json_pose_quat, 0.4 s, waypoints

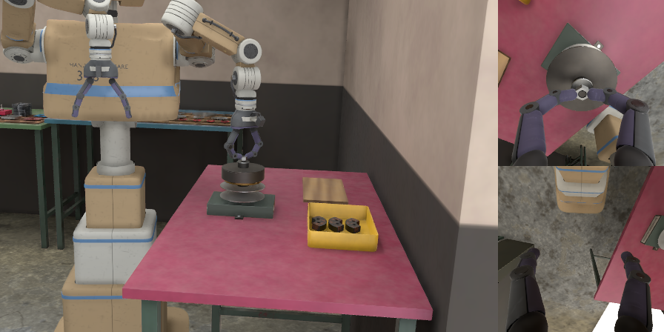R 284 7 280, 0 0 -100, 0 100 0, 126, tips 0 -74 146, 0 74 147. L 304 410 153, 0 0 -100, 52 -85 0, 14, tips 0 17 129, 0 -13 130. Base. Camera 1871 270 513, -97 10 -23, 9 100 3
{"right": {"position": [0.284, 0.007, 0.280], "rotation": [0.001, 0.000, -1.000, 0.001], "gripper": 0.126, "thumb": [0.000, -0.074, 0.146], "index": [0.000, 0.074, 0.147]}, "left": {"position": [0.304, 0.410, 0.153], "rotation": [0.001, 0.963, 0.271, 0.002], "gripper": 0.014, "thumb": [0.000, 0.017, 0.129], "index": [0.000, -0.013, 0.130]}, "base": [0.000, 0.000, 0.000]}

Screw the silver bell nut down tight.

{"right": {"rotation": [0.000, 0.000, -1.000, 0.000]}, "left": {"position": [0.306, 0.410, 0.152], "rotation": [0.002, 0.983, -0.186, -0.001], "gripper": 0.000, "thumb": [0.000, 0.007, 0.124], "index": [0.000, 0.005, 0.120]}}
